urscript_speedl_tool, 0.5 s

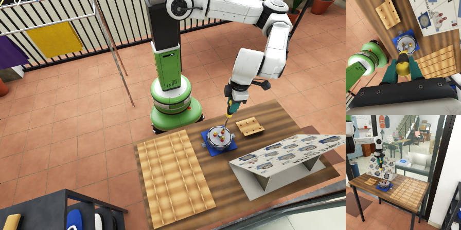R 205 593 434, 0 100 0, 1 0 -100, 31. Base. Camera 884, -6 83 56, 100 7 0

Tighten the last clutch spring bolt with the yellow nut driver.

speedl(in_tool([-0.007, 0.031, -0.002, 0.01, -0.01, -2.02]), a=5)
rq_move(255)
set_base([0.000, 0.000, 0.000])
